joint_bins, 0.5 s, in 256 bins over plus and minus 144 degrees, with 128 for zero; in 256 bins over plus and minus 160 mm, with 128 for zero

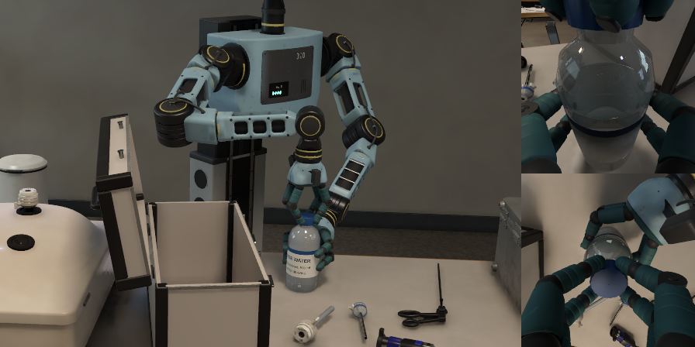R joints 55 59 -58 108 -107 95 155, 454 -274 175, 1 -1 -100, 37 93 0, 9, tips 21 -10 128, 19 15 129, -19 18 130, -19 -17 131. L joints 42 -8 -88 54 -118 -4 -107, 454 -279 79, 37 -89 -27, -92 -38 1, 61, tips 18 37 131, 19 -41 131, -19 -42 131, -19 39 131. Torso joints 709. Camera 1713 -1666 824, -68 67 -28, 69 72 4

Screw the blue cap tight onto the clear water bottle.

128 128 128 128 128 128 128 95 129 92 143 128 170 152 128 171 152 128 85 153 128 128 128 128 128 128 128 106 128 128 128 128 128 128 128 128 128 128 128 128 128
